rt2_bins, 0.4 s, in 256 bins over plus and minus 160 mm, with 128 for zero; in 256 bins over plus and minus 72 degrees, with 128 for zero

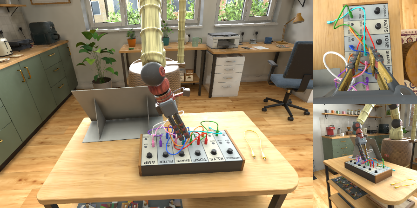R 632 102 125, 0 40 -92, 100 -1 -1, 26. Base. Camera 1210 -8 576, -88 1 -48, 3 100 -4

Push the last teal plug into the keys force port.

0 126 116 175 128 128 136 204 128 128 128
